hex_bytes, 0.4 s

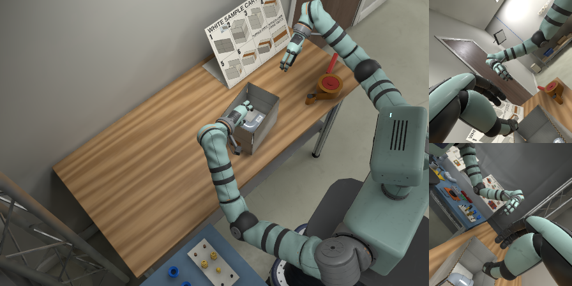R 228 1094 936, -23 92 -31, -55 -39 -74, 35, tips 13 16 104, 18 63 105, 3 63 105. L 70 1092 723, 33 81 48, -47 58 -66, 35, tips 12 -16 105, 18 -63 105, 3 -63 106. Base. Camera 1419, -3 87 49, 100 4 0

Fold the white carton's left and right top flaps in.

7E271EA1C80682780E9058008008008008008008008008007E794F9DC8128117F5920800800800800800800800800800800800800
